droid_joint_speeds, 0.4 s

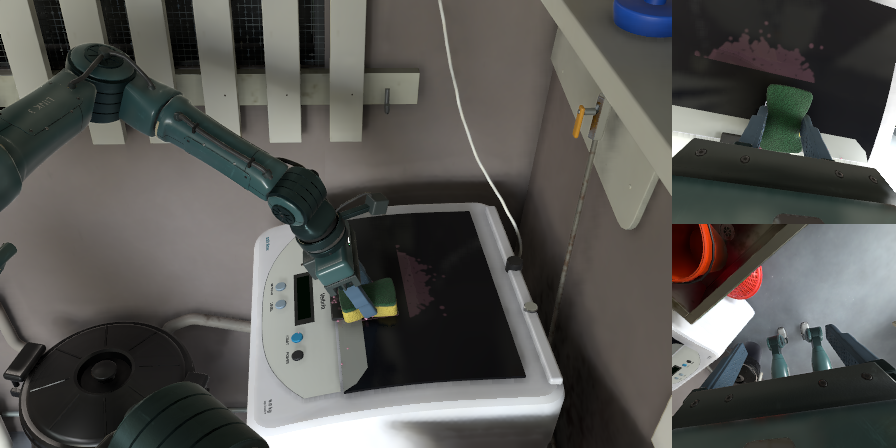R joints 104 10 -87 76 -77 98 -112, 480 1 1032, 0 0 -100, 0 -100 0, 110. L joints 100 97 -121 101 66 -46 38, 401 570 810, 42 19 -89, 39 -92 -1, 44. Torso joints 340. Camera 611 -163 1544, -26 74 -62, 94 34 1

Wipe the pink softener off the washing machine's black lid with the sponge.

[0.00, 0.00, 0.00, 0.00, 0.00, 0.00, 0.00, 0.00, -0.03, 0.13, 0.06, -0.14, 0.19, 0.06, -0.35, 0.61, 0.000]
